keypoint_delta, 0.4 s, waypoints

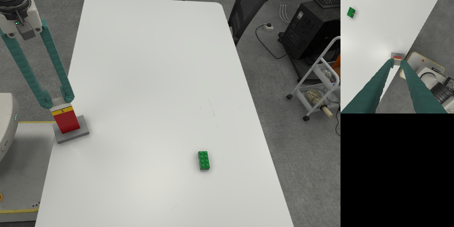R -289 624 478, 0 100 3, -90 1 -43, 33. Camera 825, 8 82 57, 100 -10 0

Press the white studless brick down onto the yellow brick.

R500480499495501498503500502
